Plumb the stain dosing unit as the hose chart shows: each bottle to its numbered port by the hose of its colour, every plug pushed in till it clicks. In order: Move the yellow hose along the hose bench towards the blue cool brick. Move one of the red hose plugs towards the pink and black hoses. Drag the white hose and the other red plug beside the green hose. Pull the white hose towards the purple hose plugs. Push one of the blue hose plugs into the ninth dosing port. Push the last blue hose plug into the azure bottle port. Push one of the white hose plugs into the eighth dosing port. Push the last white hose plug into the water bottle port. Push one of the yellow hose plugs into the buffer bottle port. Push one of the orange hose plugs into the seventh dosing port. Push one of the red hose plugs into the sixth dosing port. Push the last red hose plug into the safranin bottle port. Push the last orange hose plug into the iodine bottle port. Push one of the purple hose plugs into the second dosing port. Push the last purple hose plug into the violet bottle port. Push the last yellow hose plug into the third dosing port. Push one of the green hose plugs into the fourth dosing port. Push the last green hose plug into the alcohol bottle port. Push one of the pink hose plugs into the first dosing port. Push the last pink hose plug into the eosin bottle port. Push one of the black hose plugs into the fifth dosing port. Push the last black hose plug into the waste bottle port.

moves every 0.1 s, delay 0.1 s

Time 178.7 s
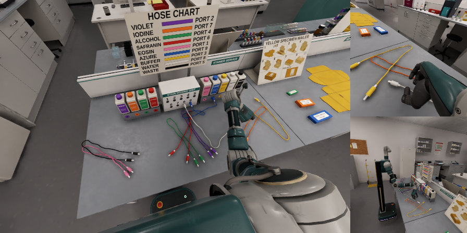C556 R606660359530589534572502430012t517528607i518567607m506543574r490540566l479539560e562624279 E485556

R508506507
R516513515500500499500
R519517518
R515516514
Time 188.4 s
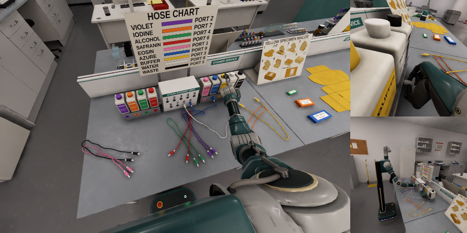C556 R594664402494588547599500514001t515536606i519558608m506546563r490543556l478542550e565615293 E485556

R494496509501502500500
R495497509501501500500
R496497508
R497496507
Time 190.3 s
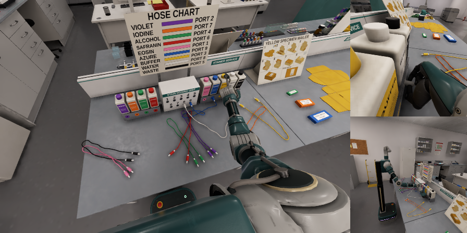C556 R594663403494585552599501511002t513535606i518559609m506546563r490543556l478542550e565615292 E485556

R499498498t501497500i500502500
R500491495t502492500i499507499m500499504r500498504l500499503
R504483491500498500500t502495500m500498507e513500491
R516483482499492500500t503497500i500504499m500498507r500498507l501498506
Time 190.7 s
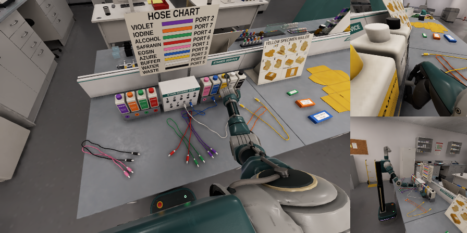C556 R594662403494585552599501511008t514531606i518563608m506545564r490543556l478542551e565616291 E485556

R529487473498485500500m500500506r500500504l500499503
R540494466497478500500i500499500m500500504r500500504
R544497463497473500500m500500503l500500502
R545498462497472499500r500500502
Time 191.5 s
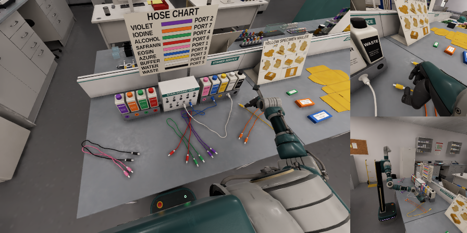C556 R620658380471589536579502561012t517528606i517566608m506543574r490541565l478540558e598605266 E485556

Rl501499501
hold
hold
hold
hold
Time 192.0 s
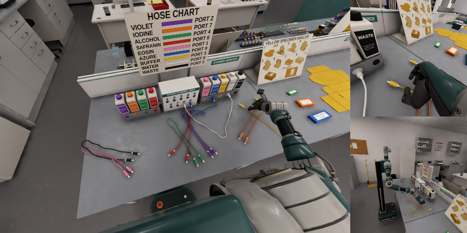C556 R623660377469589534576502565012t517528606i517566608m506543574r490540566l479539560e600604264 E485556

hold
R498498498
hold
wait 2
R490505507
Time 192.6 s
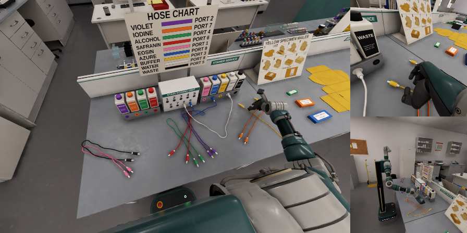C556 R623660377469589534576502565012t517528606i517566608m506543574r490540566l479539560e600604264 E485556

R482511516500499500500
R479516519
R483515516
R489515508
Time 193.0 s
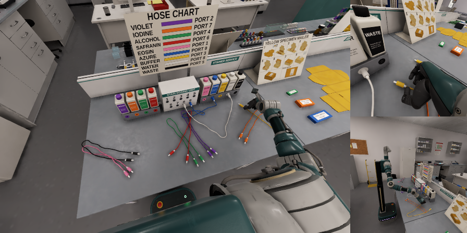C556 R618664383469589533576502565012t517528606i517566608m506543574r490540566l479539560e596606270 E485556

R494514503500500499500
R497513499
R498511499
R499506498
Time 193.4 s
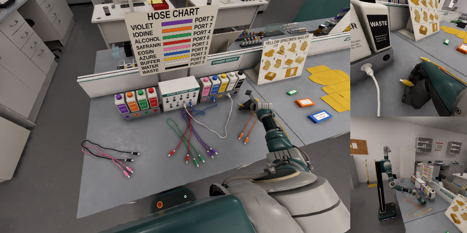C556 R615671385469589533575502566012t517528606i517566608m506543574r490540566l479539560e592609273 E485556

hold
R499501498
hold
Ri500501501
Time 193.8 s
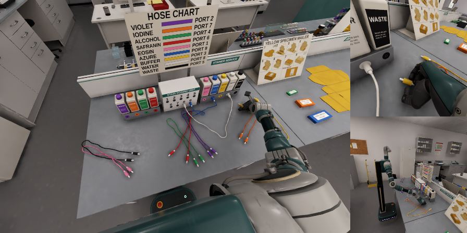C556 R615672385469589533576501566012t517528606i518566607m506543574r490540566l479539560e591609274 E485556

Rt500500501
hold
Ri499501501
Rt500500501
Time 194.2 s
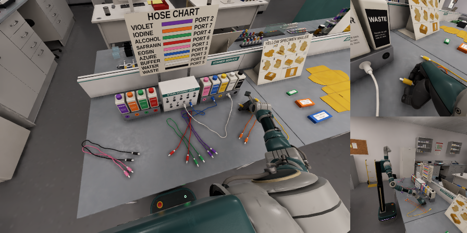C556 R615672385470589533576501565011t517528606i518566608m506543574r490540566l479539560e591609274 E485556

hold
Rt500503500i500498500
R499502498t500505500i500495500
hold
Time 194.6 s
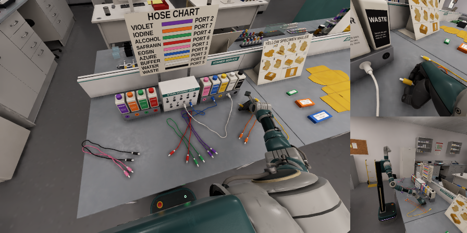C556 R615672385469589533576501566010t518529607i517565608m506543574r490540566l479539560e591609274 E485556

Ri501495500
R498503498i501496500
Rt499502500i500496500
Rt500499500i499500500
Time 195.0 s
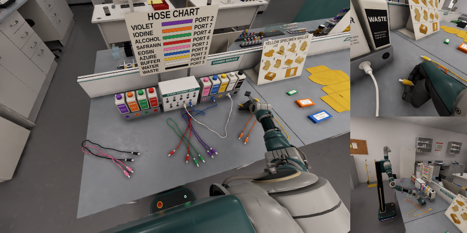C556 R615672386470589533576501565004t518533606i519559607m506543574r490540566l479539560e591609275 E485556

Rt500505497i501494497m500500499r500500499l500501499
R499502498t501512494i502488494m500500497r500500497l500500497
R499497498t501516492i503485492l501500497
R498491498m500500497r500500497l501500497
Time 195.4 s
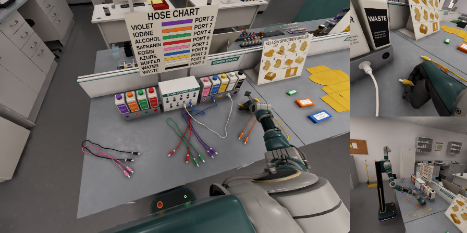C556 R615672385469589533576501565001t518534605i519557606m507543572r490540564l479539558e591609275 E485556

R498482498t501514493i502487493m500500497r500500497l501501497
R499475498t501509496i502491496m500500497r500500497e511491495
R499471498t501506497i500493497m500500497r500500497l500500498
R499471499m500500497r500500497l500500498
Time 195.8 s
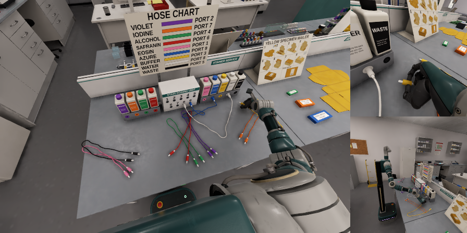C556 R615665385470589533576501565001t517534606i521557607m507543568r491540560l479540555e593608272 E485556

R499481499m500500497l500500498
R499491499t500507496m500500497r500501498l500501498
hold
hold
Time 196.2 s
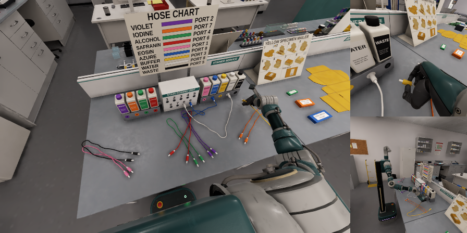C556 R615659385469589533576502565001t518534606i519557607m507543564r491540558l479540552e596605271 E485556

Rm500501499r499501499l500501499
hold
hold
R480490497500508501500m500501499r500502499
R460482494501516501500
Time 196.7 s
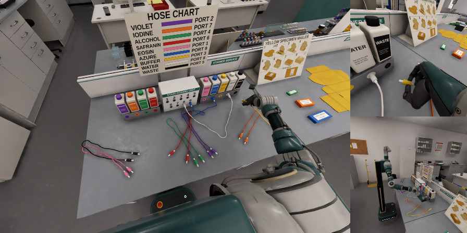C556 R615659385470589533576502565002t517534606i519557607m507544563r490541556l478541551e596605271 E485556

R442484492502523500500i502492496
R438494492502527499500t500509495i502491495
R442508496502525500500t500511494i502489494e450532510
R452518502502520500500t501513493i502488492e455523514
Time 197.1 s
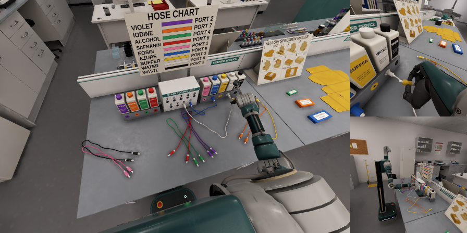C556 R593655383482588543593501537002t517534606i519557607m507545562r490543556l478541551e585617268 E485556

R469523509501511500500t501514492i502486491
R483521514t501510495i502490494
R495512511500501500500t501506497i502493497
Rt501507496i501492496
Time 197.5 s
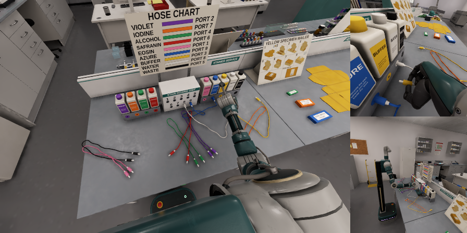C556 R583664387488588546597501524002t516534606i519557607m507545562r490543556l478541551e571623274 E485556

R499499499i501493496
Rt501506497
hold
Rt500506497
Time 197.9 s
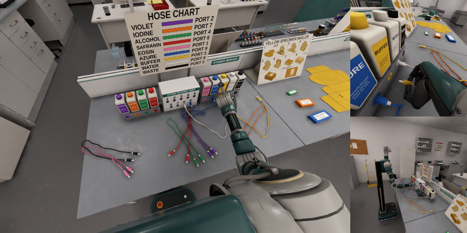C556 R583664388488588546597501524002t516534606i519557607m507545562r490543556l478541551e570623275 E485556

hold
hold
R499499503500503499500
R498499507501506499500
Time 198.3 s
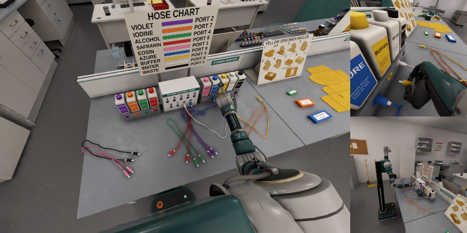C556 R583664388488588546597501524002t515534606i519557607m507545562r490543556l478541551e570623275 E485556

R496499510501508499500
R496500510500507499500
R496499510500505500500
R497498508500503500500
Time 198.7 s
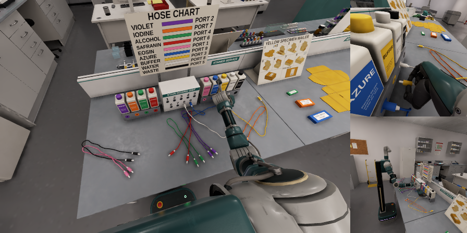C556 R582664392494588547599499514002t515534606i519557607m507545562r490543556l478541551e565622281 E485556

R497498506
R498499505
R497499505
R498498505
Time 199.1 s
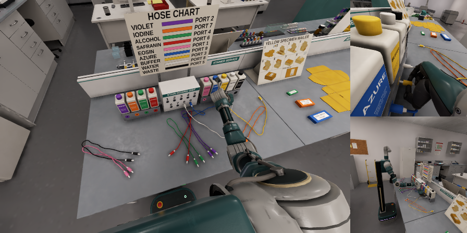C556 R581664395495588547599499512002t515534606i519557607m507545562r490543556l478541551e563621285 E485556

hold
R498498501t501508496i502491495
Rt501510495i502489494
Rt502511494i503488493
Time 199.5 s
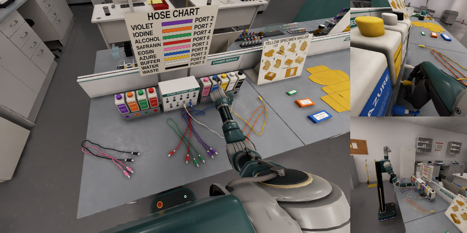C556 R581664396495588547599499512002t515534606i519557607m507545562r490543556l478541551e562620286 E485556

Rt502513493i503486492
Rt502514492i503485490
Rt503515492
Ri503484490
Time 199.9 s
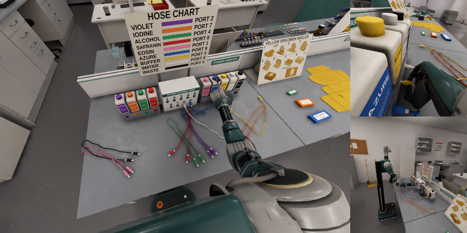C556 R581664396495588547599499512001t515535606i519557607m507545562r490543556l478541551e562620286 E485556

Ri502485490
Rt503518489i503482488m500500501
R497497502t504524484i504477482
R496496503501501500500t505525483i505476481
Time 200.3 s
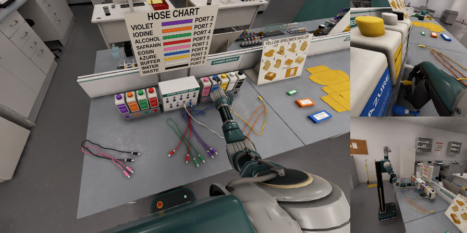C556 R581664396495588547599499512001t514535606i519557607m507545563r490543556l478541551e562620286 E485556

R495496505t506526482i506475480
R493496507501501500500t508526481i506475481
R493496508
R493495508501501500500
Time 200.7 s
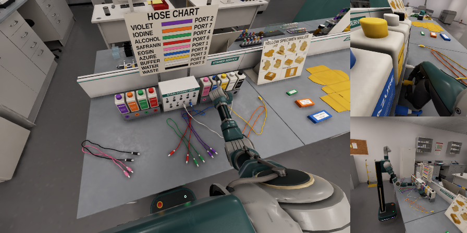C556 R580664398496588547599499510000t514536605i518558607m507545563r490543556l478541551e560620288 E485556

R493495509
R493495509
R494496509
R495497507
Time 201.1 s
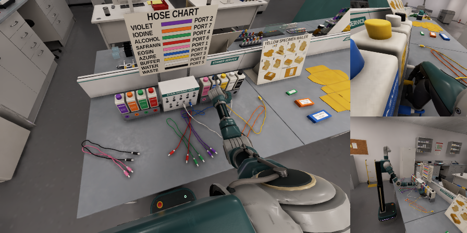C556 R579664399496588547600499509000t513536605i518558607m507545563r490543556l478541551e559619290 E485556

R496496506
R497496506
R498495506
R499495505
R499496503504499501500
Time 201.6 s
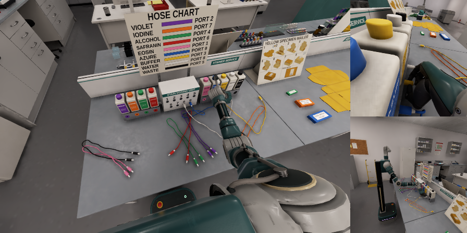C556 R580664399496588547600499509000t513536605i518558607m507545563r490543556l478541551e559619291 E485556

R499496501506499501500
R498496501505499501500
hold
hold
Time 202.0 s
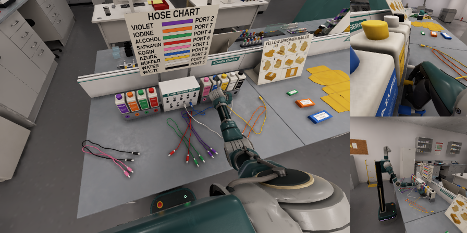C556 R580664399495586551600500509000t513536605i518558607m507545563r490543556l478541551e560620288 E485556

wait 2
R499497501t507524484i505476483r500500501
R499497500t506513493i503488492m500499504r500498503l500500503
R499498500t504498500i500503499m500499508r500499505l501498507
R499499499t504492501i499508500m500500508r500498506l500499505
